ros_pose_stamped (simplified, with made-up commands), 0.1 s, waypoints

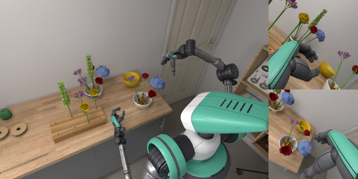R 437 -99 487, 0 0 -100, 100 0 0, 96, tips 15 -12 123, 21 106 124, 4 106 125, -13 107 122, -28 104 102. L 506 190 149, 60 -80 -1, -78 -58 -24, 22, tips 15 -28 124, 24 -66 126, 6 -65 126, -10 -40 66, -22 -39 60. Base. Camera -185 508 1091, 62 -37 -69, -47 -88 5
right_pose: {position: {x: 0.4366, y: -0.0985, z: 0.4869}, orientation: {x: -0.707, y: -0.707, z: 0.000, w: 0.001}}
right_gripper: {position: 0.0960}
right_thumb: {thumb_x: 0.0150, thumb_y: -0.0120, thumb_z: 0.1231}
right_index: {index_x: 0.0211, index_y: 0.1057, index_z: 0.1242}
right_middle: {middle_x: 0.0040, middle_y: 0.1063, middle_z: 0.1253}
right_ring: {ring_x: -0.0125, ring_y: 0.1067, ring_z: 0.1216}
right_little: {little_x: -0.0281, little_y: 0.1044, little_z: 0.1022}
left_pose: {position: {x: 0.5061, y: 0.1896, z: 0.1490}, orientation: {x: 0.592, y: -0.395, z: 0.662, w: 0.235}}
left_gripper: {position: 0.0219}
left_thumb: {thumb_x: 0.0148, thumb_y: -0.0285, thumb_z: 0.1245}
left_index: {index_x: 0.0241, index_y: -0.0655, index_z: 0.1256}
left_middle: {middle_x: 0.0065, middle_y: -0.0653, middle_z: 0.1259}
left_ring: {ring_x: -0.0096, ring_y: -0.0405, ring_z: 0.0657}
left_little: {little_x: -0.0215, little_y: -0.0392, little_z: 0.0595}
base: {forward: 0.0000, left: 0.0000, turn_left: 0.000}

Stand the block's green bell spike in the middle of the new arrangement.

right_pose: {position: {x: 0.4367, y: -0.0979, z: 0.4868}, orientation: {x: -0.707, y: -0.707, z: 0.000, w: 0.001}}
left_pose: {position: {x: 0.5045, y: 0.2456, z: 0.1488}, orientation: {x: 0.616, y: -0.361, z: 0.664, w: 0.221}}
left_gripper: {position: 0.0218}
left_thumb: {thumb_x: 0.0148, thumb_y: -0.0286, thumb_z: 0.1245}
left_index: {index_x: 0.0240, index_y: -0.0656, index_z: 0.1256}
left_middle: {middle_x: 0.0065, middle_y: -0.0653, middle_z: 0.1258}
left_ring: {ring_x: -0.0097, ring_y: -0.0396, ring_z: 0.0661}
left_little: {little_x: -0.0212, little_y: -0.0383, little_z: 0.0589}
base: {forward: -0.0003, left: 0.0002, turn_left: 0.000}
